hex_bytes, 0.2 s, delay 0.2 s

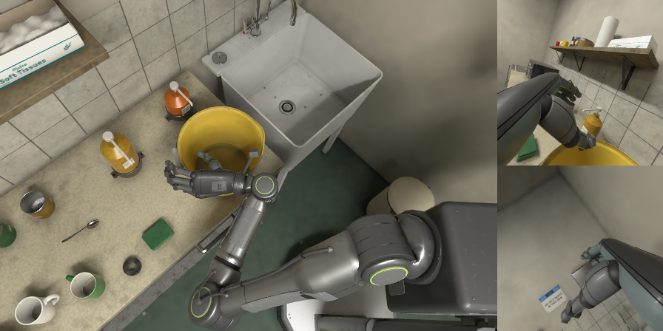R 509 360 716, -100 7 4, 1 -39 92, 114, tips 18 -13 147, 25 124 148, 5 125 149, -15 125 145, -33 123 122. L -134 942 403, -63 42 65, 77 38 51, 91, tips 18 -2 148, 25 -110 149, 5 -110 149, -15 -111 145, -32 -110 129. Camera 2111, 5 92 38, 100 -5 0

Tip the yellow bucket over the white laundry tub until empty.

8008008008008008000008008008008008008008008008008008008008008008007408458627B27CA7575D58027CB8007FF8448008018358008018378007F682C807
